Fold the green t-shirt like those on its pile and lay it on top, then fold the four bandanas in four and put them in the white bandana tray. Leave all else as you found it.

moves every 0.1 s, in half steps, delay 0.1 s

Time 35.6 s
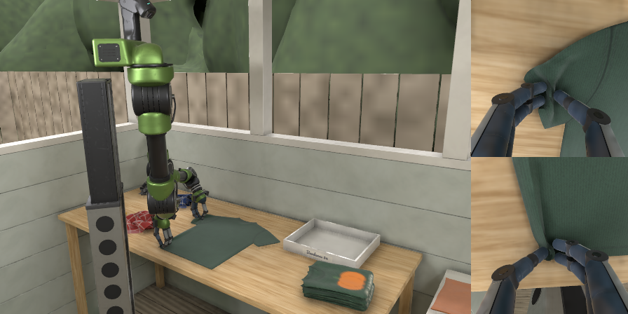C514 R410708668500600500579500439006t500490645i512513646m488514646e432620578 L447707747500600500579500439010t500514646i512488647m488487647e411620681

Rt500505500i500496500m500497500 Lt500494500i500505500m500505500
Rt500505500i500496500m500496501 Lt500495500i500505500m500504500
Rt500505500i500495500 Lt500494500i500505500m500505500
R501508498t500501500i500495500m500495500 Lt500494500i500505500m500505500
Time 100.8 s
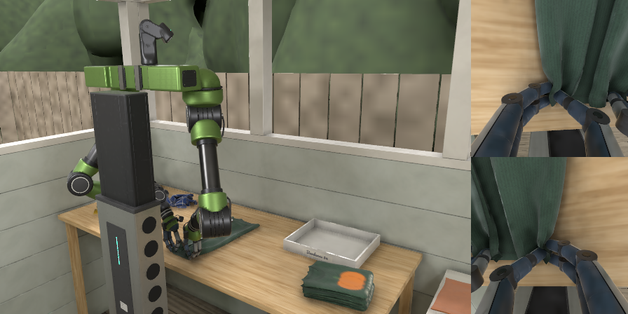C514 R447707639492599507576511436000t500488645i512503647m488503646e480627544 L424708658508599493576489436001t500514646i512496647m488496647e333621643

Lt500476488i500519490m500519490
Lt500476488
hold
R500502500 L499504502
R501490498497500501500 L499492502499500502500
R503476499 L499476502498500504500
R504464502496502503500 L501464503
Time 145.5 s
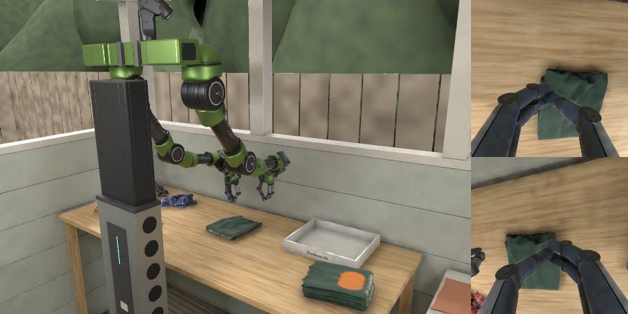C514 R534671724489599508574514434000t500496643i512505646m488505646e503600639 L495681748510599491575487435000t500502643i512494646m488495646e420604703

R498458499e503442504 L499460497e506440506
L499476497
hold
Rt500500501m500499500
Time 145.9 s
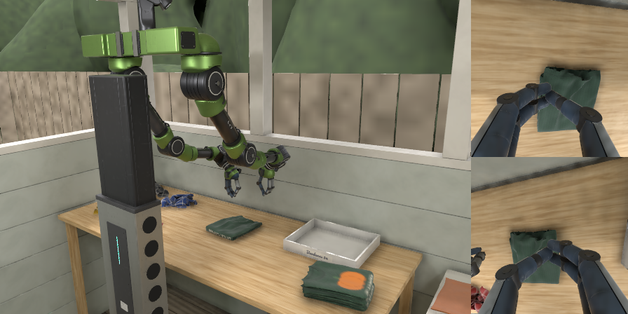C514 R534666724489599508574513434000t500496643i512505646m488505646e504594639 L495676748510599491575487435000t500503643i512494646m488494646e421597703

Ri500499500
hold
Rm500499499
Li500501500
B500499501
Rt500501500 B498493507
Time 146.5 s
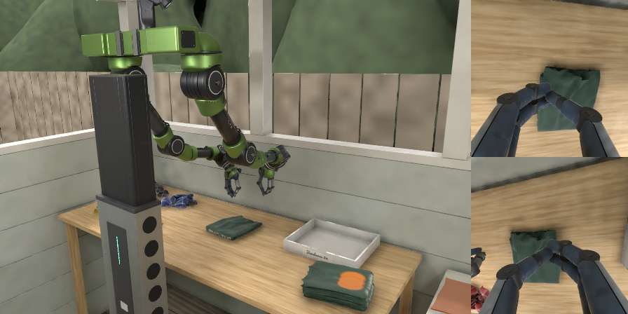C514 R534666724489599508574513434000t500496644i512505647m488505646e504593639 L495676748510599491575487435000t500503643i512494646m488494646e421597703

B496482518
Ri500498499m500498500 B493469530
B490458541
B488448550
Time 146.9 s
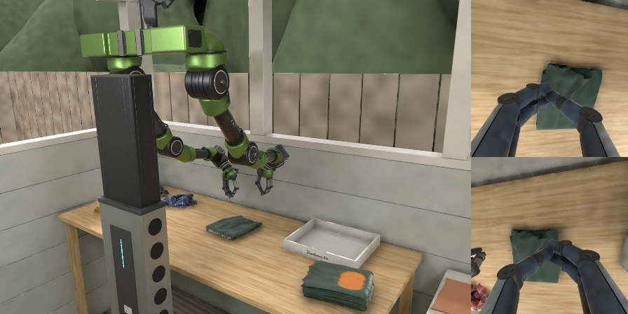C514 R532666725489599507578513439000t500497644i512505647m488505647e506593638 L491676746511599491578486439000t500503643i512494646m488494646e421597698

Rm500498499 Lt500500501m500501500 B488441557
L501500498 B488437561
B487436562
B487438561
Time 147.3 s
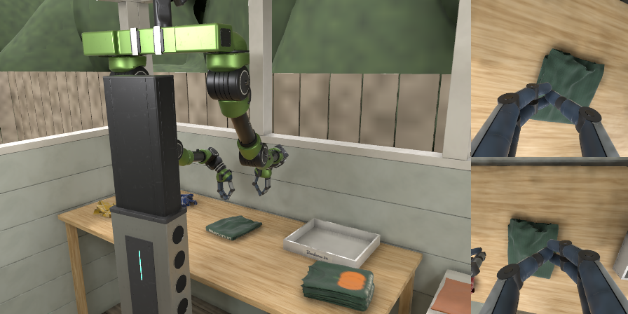C514 R528666722488599506587513453000t500497644i512505646m488505647e517593633 L485676736512599494587487453000t500502644i512494646m488494646e423597679

B488442558
Rm500498499 B490448551
B491456543
B493467532
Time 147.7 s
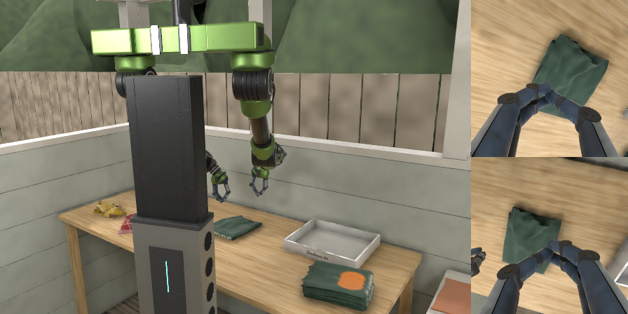C514 R525665720487599504593513467000t500497644i512505646m488505647e528593631 L480676727513599496594487468000t500502644i512494646m488494646e428597660

B495479520
Li500501500 B498492508
hold
hold
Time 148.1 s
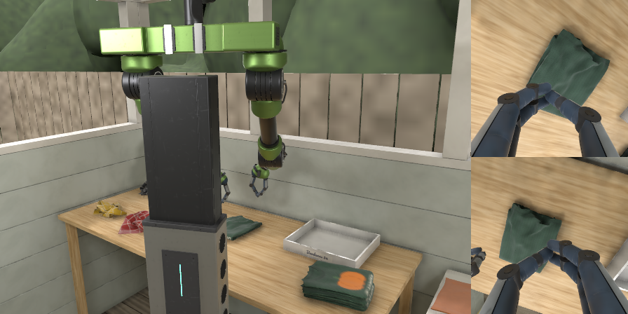C514 R524666719487599503595514472000t500497644i512505646m488505647e533593630 L479676725513599496595487472000t500502644i512494646m488494646e431597653

hold
hold
hold
hold
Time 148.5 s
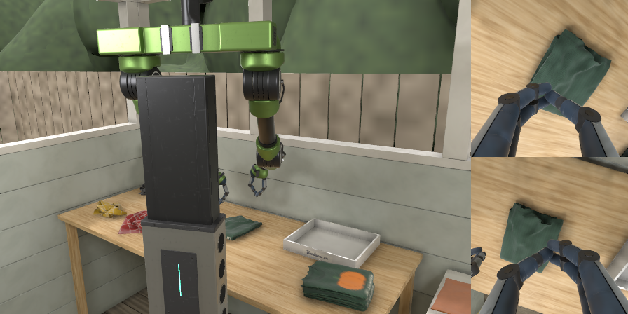C514 R524666720487599503595514472000t500497644i512505646m488505647e532593630 L479676725513599496595487472000t500502644i512494646m488494646e430597653

hold
Rt500501500
hold
hold
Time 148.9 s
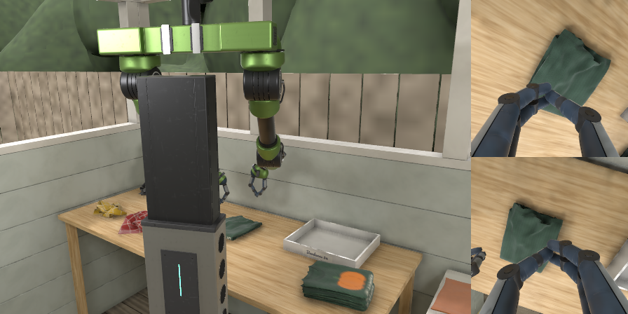C514 R524666720487599503595513472000t500497644i512505646m488505647e532593630 L479676725513599496595487472000t500502644i512494646m488494646e431597653

R497502496500498500500 L499502497500498500500
R486512488501492498500t500498500i500501500m500501500 L495510493500492504500t500504501i500498500m500498500
R468524479500482496500t500486502i500512501m500512501 L487520486498484508500t500515502i500488501m500487501
R454536467502474492500t500477501i500522500m500522500 L483528482499476511500t500523502i500479501m500478501
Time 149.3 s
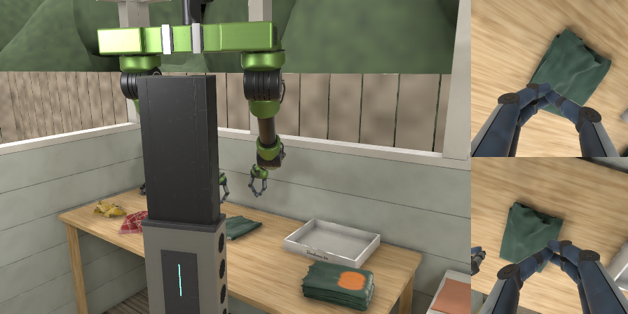C514 R523666719487599503596513474000t500496644i512506647m488506647e532593630 L478677725512599496596487474000t500504644i512493646m488494646e430597653

R445542459500466491500t500475501i500518500m500518500 L478532477498470512500t500525500i500480500m500479500
R439546452501462489500t500483500i500516500m500516500 L476536473498464512500t500517500i500485500m500485500
R435550447501458489500i500509500m500509500 L473538470497460514500
R430554440503454490500 L472540467500456513500
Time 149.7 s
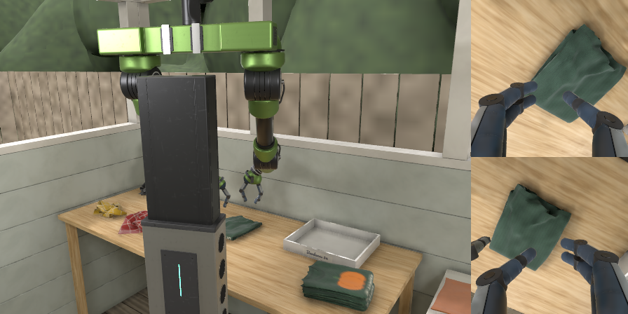C514 R514674712493600502600508494041t500469645i512528647m488528647e527596627 L474683721505600496600494493042t500531645i512472647m488471647e429601646

R428558435502450492500 L470540466500452513500i500498500
R427558429502446492500 L470538462501450512500
R428558426499446493500 L470536462502448510500
R433554426499448493500 L474532464503450506500
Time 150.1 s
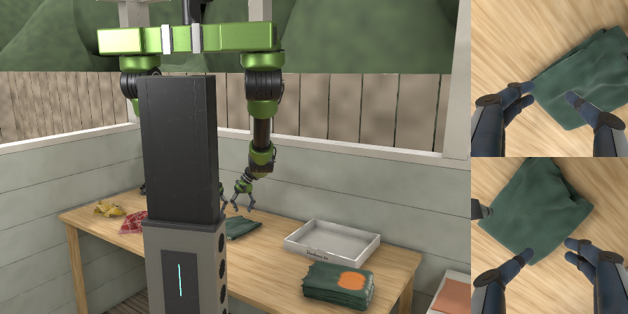C514 R504682703496600501598503517044t500469645i512530647m488530647e523598625 L470688716500600496599501515045t500532646i512470647m488470647e427604639

R440550430500450496500 L476528465505452503500
R446544431499454497500 L479522466506456501500
R453540434499458497500 L482518470504460500500
R459536440499462497500 L485514472505464498500
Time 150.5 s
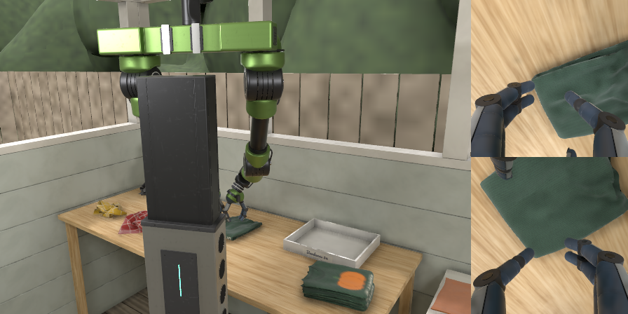C514 R495689693499600501590501543044t500468645i512530647m488530647e519600621 L467692711499600498592502540045t500532646i512470647m488470647e424608629

R466532446498468499500 L487512477505468498500
R477522463500478500500 L491508484
L494504490503488499500
hold
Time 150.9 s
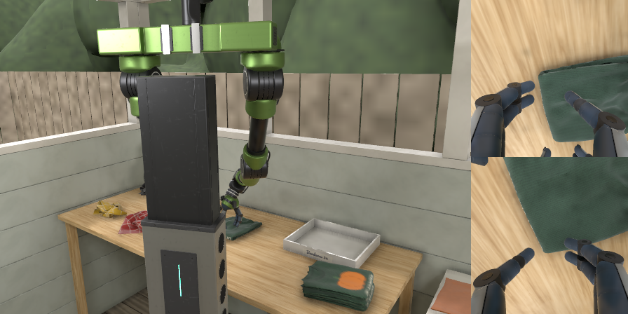C514 R490694685500600500582500557044t500468645i512530647m488530647e516601617 L465694708500600500584500554045t500532646i512470647m488470647e422610622

hold
hold
hold
hold
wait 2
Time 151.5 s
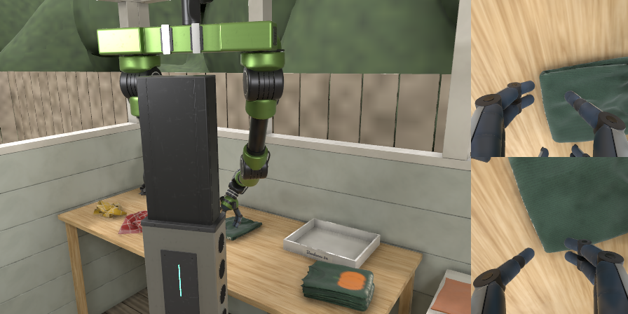C514 R490694684500600500582500558044t500468645i512530647m488530647e516601617 L464694708500600500584500555045t500532646i512470647m488470647e422610621

hold
R502508496502500496500 L501508498502500496500
R500518496503500495500 L499518497503500495500
R500528496505500491500 L499528497506500492500
R497534496507500490500 L499536497507500490500
R497538496508500489500 L499540497508500489500
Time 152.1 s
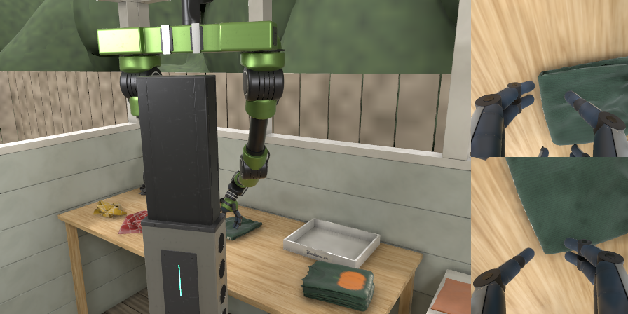C514 R490697684503600502582496558044t500468645i512530647m488530647e515601618 L465697708503600502584496555045t500532646i512470647m488470647e421610621

R497540496509500487500 L499540497509500487500
R499536497508500489500 L499536497508500489500
R499532497507500490500 L499532497507500490500
R499522497506498494500 L499522497
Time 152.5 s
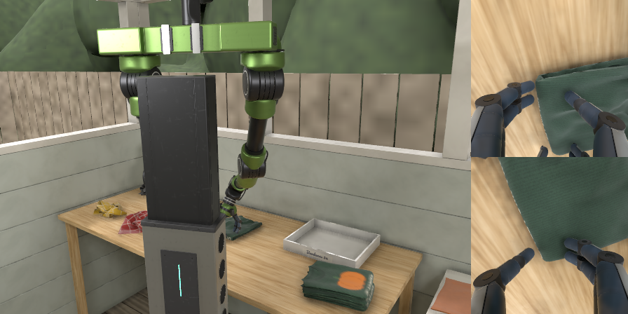C514 R490702684509599506581489557044t500468645i512530647m488530647e514601618 L465702708509599506583489554045t500532646i512470647m488470647e421610621

hold
hold
L499502497501498498500
hold
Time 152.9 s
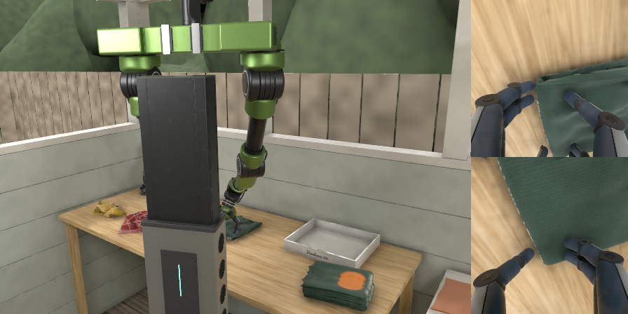C514 R490704684511599508580487558044t500468645i512530647m488530647e513600619 L465704708511599508583487554045t500532646i512470647m488470647e421610622

hold
L501500498
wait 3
L504500497
hold
